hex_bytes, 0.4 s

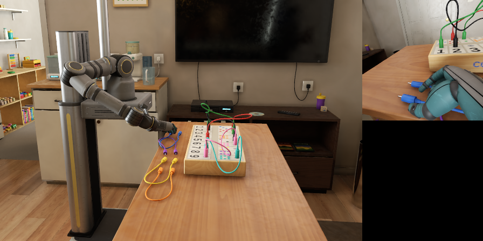R -52 444 1451, 17 60 78, 98 0 -21, 15, tips 13 20 104, 13 60 105, 5 37 62. Base. Camera 465, 0 26 97, 100 0 0

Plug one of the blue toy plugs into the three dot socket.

8038038847E57EC80ECF3800800800800800800800800800800800800
